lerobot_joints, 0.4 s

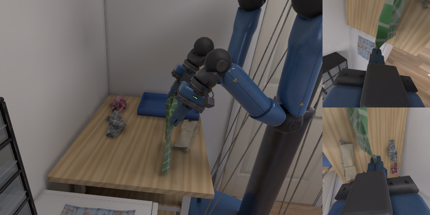R joints -45 3 127 -19 -107 -54, 412 22 247, 47 4 -88, 88 -1 47, 5. L joints 4 -12 142 2 -102 -94, 413 233 247, 47 0 -88, -88 1 -47, 2. Torso joints 815. Base. Camera 480 828 583, -3 -90 -44, -100 0 6
{"right_j1.pos": -45.3, "right_j2.pos": 3.0, "right_j3.pos": 127.0, "right_j4.pos": -18.7, "right_j5.pos": -107.1, "right_j6.pos": -53.7, "right_grip.pos": 5, "left_j1.pos": 4.4, "left_j2.pos": -11.8, "left_j3.pos": 142.2, "left_j4.pos": 2.1, "left_j5.pos": -102.3, "left_j6.pos": -94.1, "left_grip.pos": 2, "t1.pos": 814.9, "forward.pos": 0.0, "left.pos": 0.0, "turn_left.pos": 0.0}

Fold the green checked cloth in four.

{"right_j1.pos": -44.4, "right_j2.pos": 2.0, "right_j3.pos": 125.0, "right_j4.pos": -18.0, "right_j5.pos": -104.1, "right_j6.pos": -53.3, "right_grip.pos": 0, "left_j1.pos": 4.4, "left_j2.pos": -12.5, "left_j3.pos": 139.6, "left_j4.pos": 2.1, "left_j5.pos": -99.1, "left_j6.pos": -94.2, "left_grip.pos": 0, "t1.pos": 814.9, "forward.pos": -0.1, "left.pos": 0.0, "turn_left.pos": 0.0}
